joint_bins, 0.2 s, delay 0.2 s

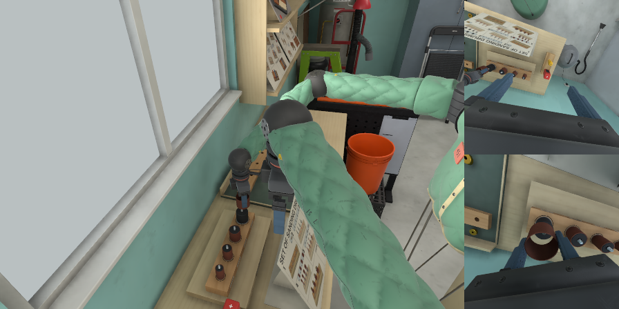R joints 85 30 -103 91 -95 75 -143, 818 -67 188, -1 -1 -100, -43 90 0, 54. L joints 105 64 -83 121 106 -104 60, 620 318 583, 0 0 -100, 0 100 0, 110. Torso joints 862. Base. Camera 581 770 1058, 25 -77 -59, -96 -26 -6

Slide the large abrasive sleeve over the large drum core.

127 128 128 128 128 127 126 115 128 128 128 128 128 128 128 255 128 128 128 128
